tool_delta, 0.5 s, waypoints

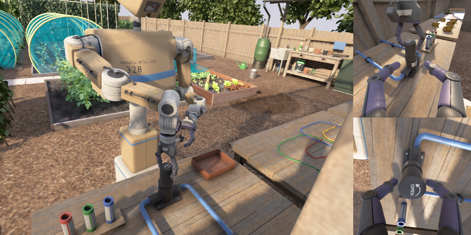R -10 566 659, 0 100 0, 66 0 -75, 62, tips 0 -40 146, 0 39 146. L 42 524 805, -37 34 -87, -92 0 39, 52, tips 0 35 146, 0 -34 147. Base. Camera 730, 3 44 90, 100 -6 0

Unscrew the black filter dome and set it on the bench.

R500500500500501576489t500505500i500495500 L500500500500500500501t500500500i500500500 B500500500
